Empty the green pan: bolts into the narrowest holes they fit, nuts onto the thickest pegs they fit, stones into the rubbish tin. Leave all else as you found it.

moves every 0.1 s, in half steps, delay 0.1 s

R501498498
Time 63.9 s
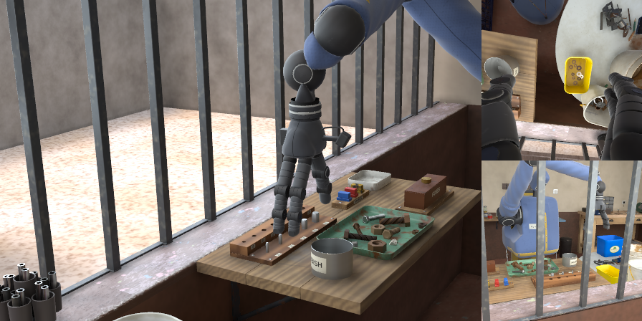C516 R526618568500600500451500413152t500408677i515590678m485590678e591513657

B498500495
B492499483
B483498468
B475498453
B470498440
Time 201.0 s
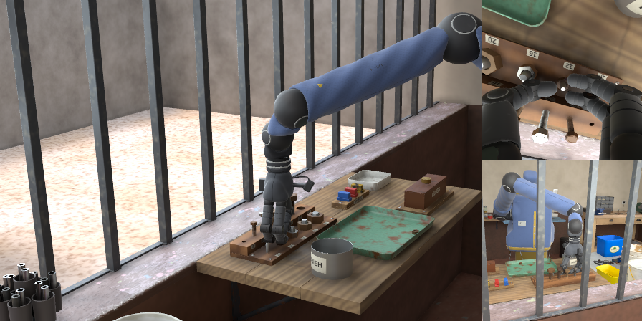C516 R518669658500600500465500406014t500481659i515518660m485517660e627550664

R611462512500528500500t500482503i500520505m500520504e584456575
R628470513500532500500t500482510i500525517m500526517
R631478512499532497500t500481517m500519516
R631486512499534497500i500510510m500509510e595486580
R631492512499534497500i500503503m500502503e597490576
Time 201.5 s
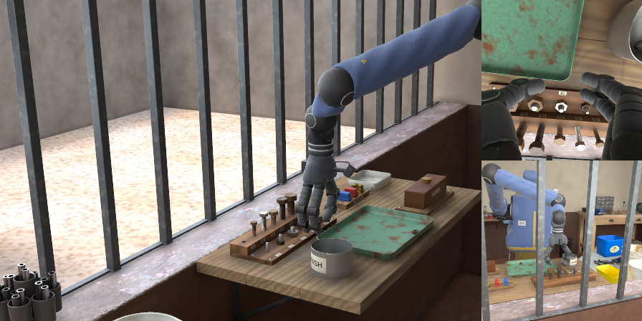C516 R546660660498600501444500417064t500459669i515544675m485546675e650539683

R632496510499534497500m500500501e599496572
R632498510497534497500e597500567
R629500511497532497500t500500499e598502561
R623502511499530497500e594504555
R598504508499526497500t500499500e574506541
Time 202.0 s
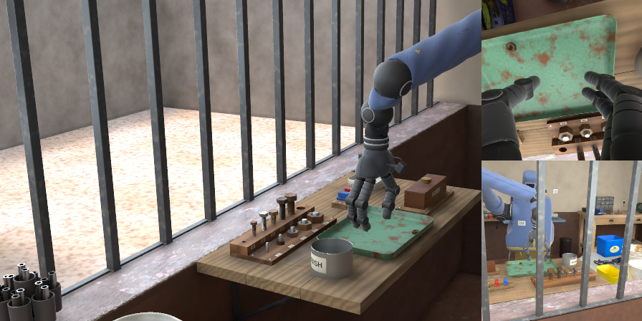C516 R580659664499600500422499438073t500452676i515547678m485548678e677537701

R568504505499518497500
R535502501499510497500
hold
hold
hold
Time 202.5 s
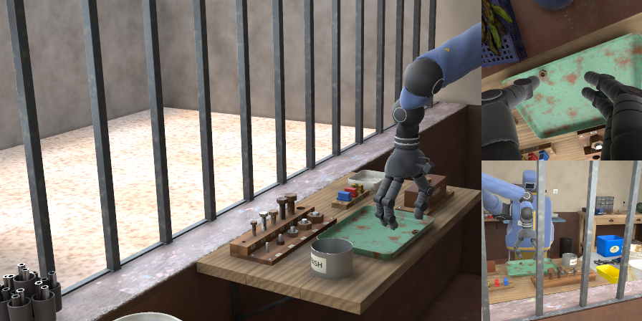C516 R595660665499600500414499449074t500451676i515547678m485548678e689538708

hold
hold
hold
R498498495
hold
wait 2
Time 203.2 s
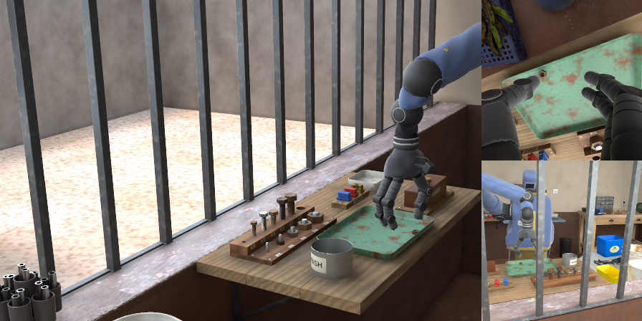C516 R595660665499600500414499449074t500451676i515547678m485548678e689538708

R499514497
R499530497
R499536497
R499528497
R499516497
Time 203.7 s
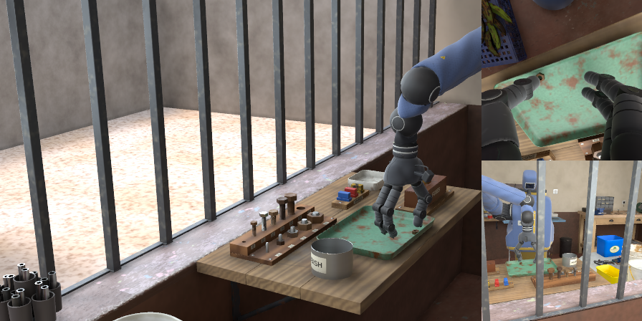C516 R595666665500600500414500449074t500451676i515547678m485548678e687541709

hold
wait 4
R499500497
hold
R493500492
R484500488
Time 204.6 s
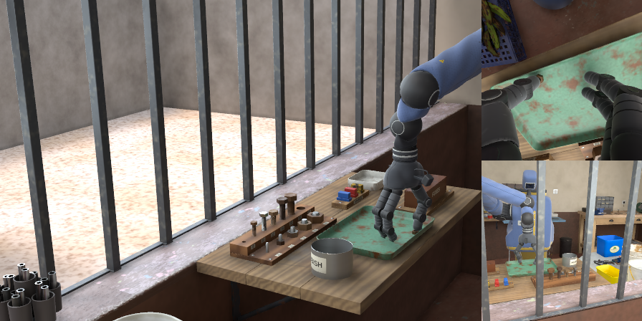C516 R595668665500600500414500449074t500451676i515547678m485548678e686543710

R479500484
R481500484
R481500484t500501500
R480500486t500501501
R480500486
